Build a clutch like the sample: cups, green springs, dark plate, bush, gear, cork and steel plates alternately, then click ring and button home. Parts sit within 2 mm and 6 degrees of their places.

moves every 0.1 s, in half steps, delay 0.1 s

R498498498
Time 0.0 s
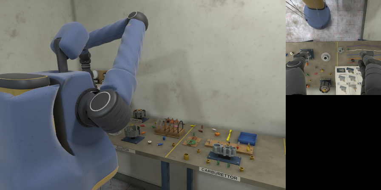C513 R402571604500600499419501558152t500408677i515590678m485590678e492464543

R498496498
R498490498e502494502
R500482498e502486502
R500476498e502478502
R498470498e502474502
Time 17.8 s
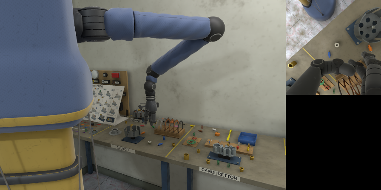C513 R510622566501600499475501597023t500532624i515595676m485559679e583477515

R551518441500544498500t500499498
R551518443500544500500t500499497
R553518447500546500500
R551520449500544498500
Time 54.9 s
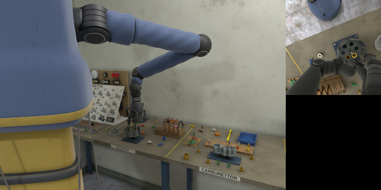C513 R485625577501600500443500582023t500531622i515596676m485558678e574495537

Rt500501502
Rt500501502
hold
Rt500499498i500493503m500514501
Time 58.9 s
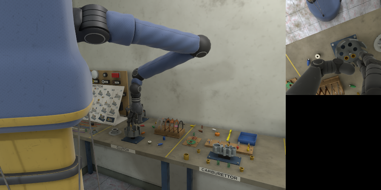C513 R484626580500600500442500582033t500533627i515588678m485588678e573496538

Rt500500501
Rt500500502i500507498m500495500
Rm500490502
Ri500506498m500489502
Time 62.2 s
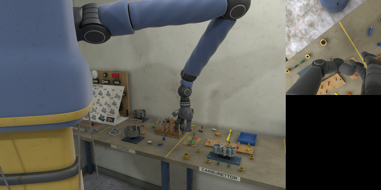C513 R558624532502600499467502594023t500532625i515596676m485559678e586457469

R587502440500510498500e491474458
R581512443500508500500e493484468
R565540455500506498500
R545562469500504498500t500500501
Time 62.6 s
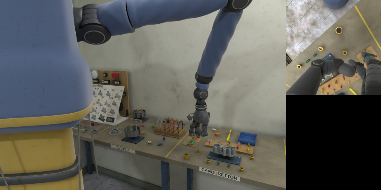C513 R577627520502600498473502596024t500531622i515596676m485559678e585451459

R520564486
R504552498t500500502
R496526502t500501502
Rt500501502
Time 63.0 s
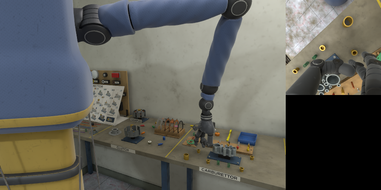C513 R581640518502600498474503597024t500531624i515596676m485559678e586456467

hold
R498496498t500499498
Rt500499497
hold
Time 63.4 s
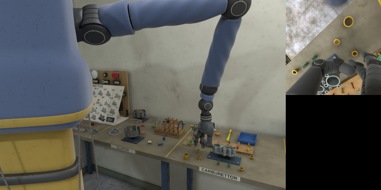C513 R581640518503600498474502597023t500531624i515596676m485559678e586457467

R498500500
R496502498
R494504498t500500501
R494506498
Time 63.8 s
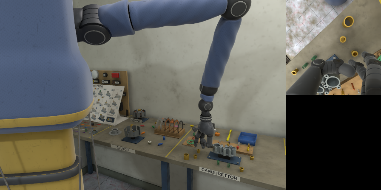C513 R581641518503600498474502597024t500531622i515596676m485559678e586457468

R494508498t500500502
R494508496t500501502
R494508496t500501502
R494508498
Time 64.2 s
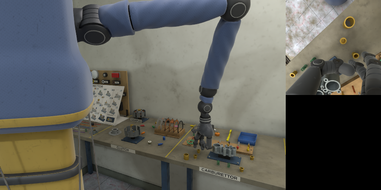C513 R580643517503600498474502597023t500532624i515596676m485559678e587459470

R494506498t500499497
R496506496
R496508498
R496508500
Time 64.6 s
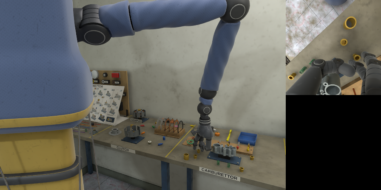C513 R579645517503600498474502597024t500531622i515596676m485559678e587460471

R498508500
R498506500t500500501
R498504500
R498502500t500501502
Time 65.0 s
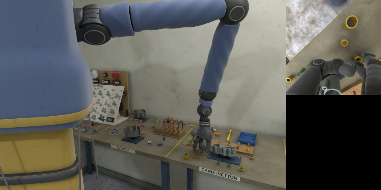C513 R579648517503600498474502597024t500531622i515596676m485559678e587461473

R498500500t500501502
R500500500t500501503
R500500500t500500501
R498500500t500499498
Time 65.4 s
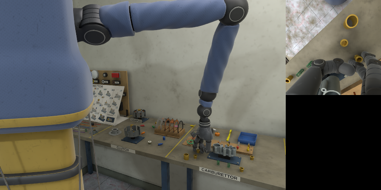C513 R579648517503600498474502597023t500532625i515596676m485559678e587462474

R498496498t500499496
hold
R498498498
hold
Rt500500501
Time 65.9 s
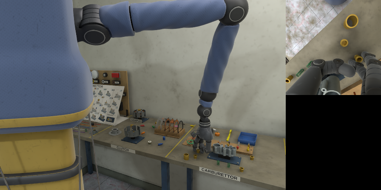C513 R579648517503600498474502597024t500531621i515596676m485559678e587462474

Rt500500502
hold
R498496498t500501502m500499500
R498494496t500501502
hold
Rt500499498
Rt500499497
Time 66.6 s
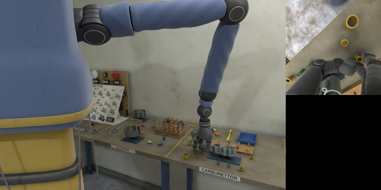C513 R579648517503600498474502597022t500532625i515596676m485558678e587462474

hold
R496496500
hold
R496496502t500500501
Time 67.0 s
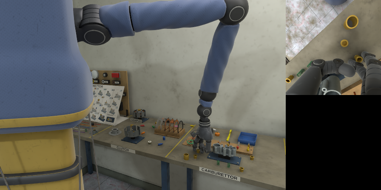C513 R579648517503600498474502597023t500531622i515596676m485558678e587462474

hold
R496498500t500500502
Rt500501502
Rt500501502
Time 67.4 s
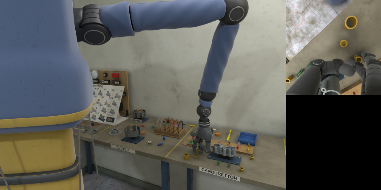C513 R578648517503600498474502597023t500531624i515596676m485558678e587462474

Ri500495502m500506500
Rt500499498i500492502
Rt500499497
Ri500493501m500504500
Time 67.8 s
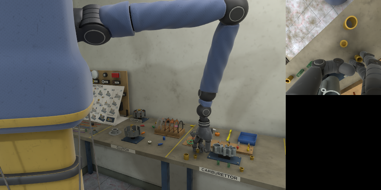C513 R578648517503600498474502597022t500532624i515591677m485562678e587462474

Ri500492502m500507500
Ri500489502m500510499
Rt500500501i500487503m500512499
Ri500485504m500515498
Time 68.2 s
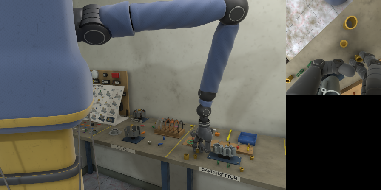C513 R578648517503600498474502597021t500531622i515589677m485562679e587462474

Rt500500502i500483505m500517497
hold
hold
R498494500
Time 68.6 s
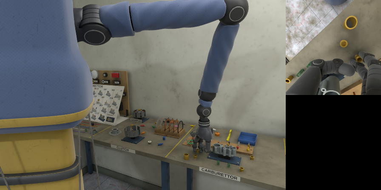C513 R578648517503600498474502597022t500531624i515588677m485562679e587462474

R498486500
R498462498
R496436500
R488418506500498500500
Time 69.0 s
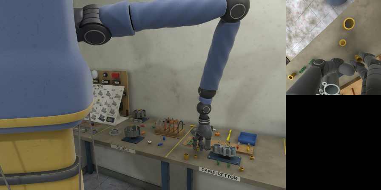C513 R578643517503600498474502597021t500531624i515588677m485562679e587459471

R476416516500492500500
R455440533500480500500
R439468553500470500500e504514514
R429484565498464500500e507532532
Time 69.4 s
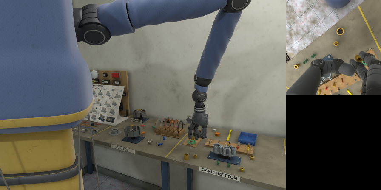C513 R571628523503600499464502593021t500531624i515588677m485562679e585451463

R429486567498464500500
R427486563500466500500
R425484565500466500500
R421484567500466500500
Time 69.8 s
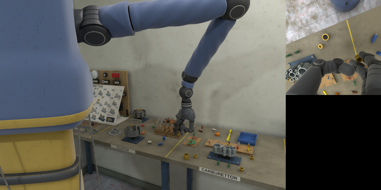C513 R556625537504600500441502580022t500531624i515588677m485562679e586457470

R423484567500466500500
R423484569500466500500
R423484569500466500500
R419484571500466500500
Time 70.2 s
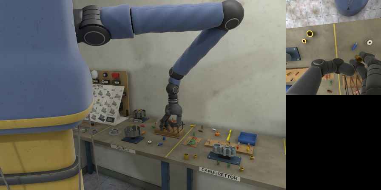C513 R539622552503600501422502562021t500531624i515588677m485562679e587466483

R419484569500466500500
R419484569500466500500
R421484569500468500500
R419484571500468500500e482542590
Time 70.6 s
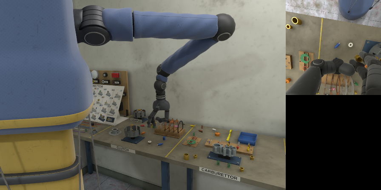C513 R522619567503600502408502540021t500531624i515588677m485562679e587476499

R419486569500468500500
R419484569500468500500
R419486565500470500500
R417484569500470500500
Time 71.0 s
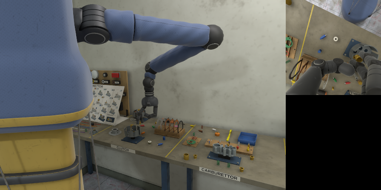C513 R505617583502600502401501516022t500531624i515588677m485562679e582486519

R419490565500470500500
R429512555500474498500e465532581
R443536543500480498500
R468548521500488500500
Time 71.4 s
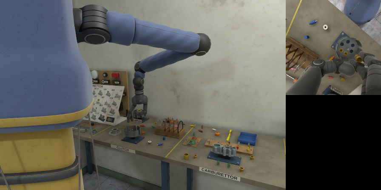C513 R489618596502600502400502495021t500531624i515588677m485563679e573494539

R488548506
R500528496
hold
R498498496
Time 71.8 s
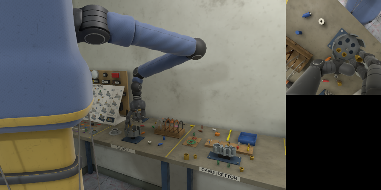C513 R486626598502600502400502492021t500531624i515588677m485563679e570500544

hold
hold
hold
R504508500
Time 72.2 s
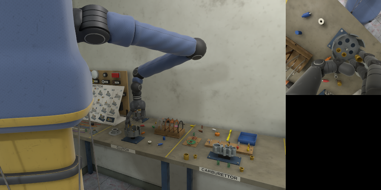C513 R486627598502600502400502492021t500531624i515588677m485563679e570500544

R508522502
R506532500
R500534498
R498532498
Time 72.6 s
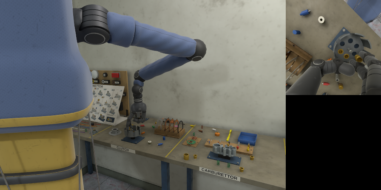C513 R488632598501600502400502492021t500531624i515588677m485563679e569501544

R498524496
R500512496
hold
hold
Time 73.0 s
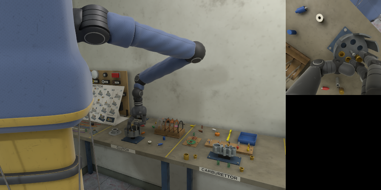C513 R488637598502600502400502492022t500531624i515588677m485563679e568504544

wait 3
R498498498
R496500498
R496500498
R498496498
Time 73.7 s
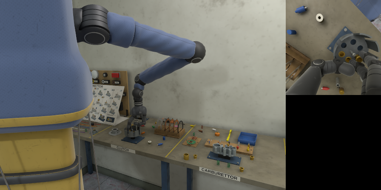C513 R488637598501600502400502492021t500531624i515588677m485562679e568504544

Ri500498502m500504499
Rt500501501i500496504m500506499
R498498498i500494504m500508498
Ri500490505m500509498
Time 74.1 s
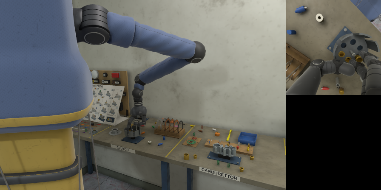C513 R488637598501600502400502492022t500531625i515589678m485563678e568504544

Rt500499497i500495501m500504499
Ri500498499m500502500
Ri500506495m500500501
Ri500509494m500499501
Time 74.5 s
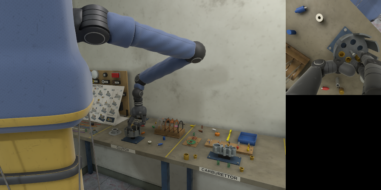C513 R488637598501600502400501492021t500531623i515584680m485566677e568504544

R498498498i500509494m500498502
R498500498m500497501
R496500500t500500501i500498501
R500498498t500501502i500495504m500497500
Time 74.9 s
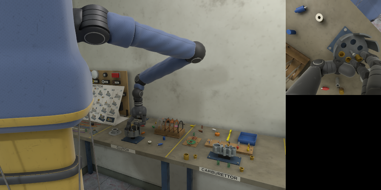C513 R488638598501600502400501492025t500531622i515593674m485565679e568504544

Rt500501502i500494504m500498499
Rt500501502i500496503
Rt500500501m500500498
R498496498t500499498m500503499
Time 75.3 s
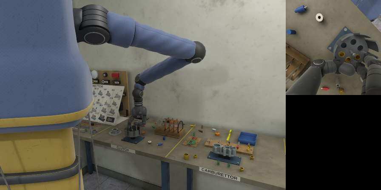C513 R488638598501600502400501492021t500532624i515588677m485562678e568504544

Rt500499497
hold
Ri500508498m500494501
hold
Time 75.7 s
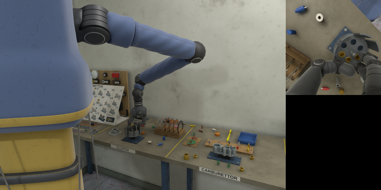C513 R488638598501600502400502492022t500531622i515587678m485565677e568504544

Rt500500501i500507498
hold
Rt500500502m500495501
Rt500501502m500493501
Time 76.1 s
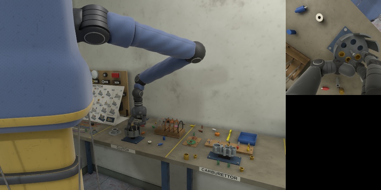C513 R488638598501600502400502492024t500531623i515595676m485561678e568504544

Rt500501502m500491500
Rm500490500
Rt500499498m500489500
Rt500499497m500488499
